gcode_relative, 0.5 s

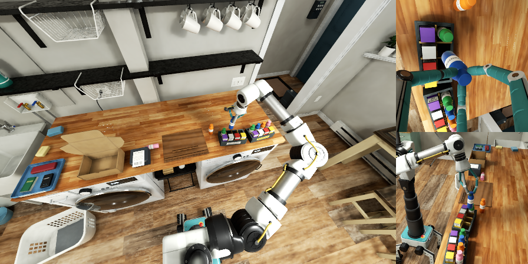R 616 -370 1265, 33 -10 -94, 80 -50 34, 19, tips 0 -14 198, 14 8 199, -15 8 199. Camera 58 -24 1935, 59 -10 -80, -18 -98 0

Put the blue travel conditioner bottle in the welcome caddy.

G91 G1 X-0.4 Y2.5 Z-27.1 A-0.7 B-1.3 C0.0 S3.8
M100 (thumb) 0.0 -1.2 0.7
M100 (middle) 0.9 1.3 0.1
